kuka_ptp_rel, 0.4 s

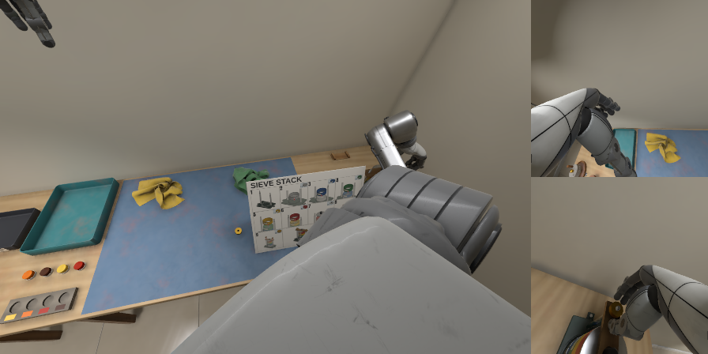R joints -20 38 41 94 5 -107 94, 120 -817 183, 0 0 -100, -74 -67 0, 36, tips 14 25 134, 25 77 136, 7 77 135, -12 76 132. L joints 106 29 -61 83 71 -97 73, 692 -61 670, 0 0 -100, -100 0 0, 104, tips 9 10 133, 25 -112 135, 6 -113 135, -11 -113 131. Torso joints 891. Base. Head -43 52. Camera 109 -56 783, 45 -43 -79, -69 -73 0

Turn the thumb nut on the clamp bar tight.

R: PTP_REL {A1 -10.04, A2 -1.37, A3 -0.12, A4 7.83, A5 6.77, A6 16.93, A7 -16.72}
R: GRIP(34.8)
L: PTP_REL {A1 0.01, A2 0.10, A3 0.05, A4 0.21, A5 0.03, A6 -0.08, A7 0.11}
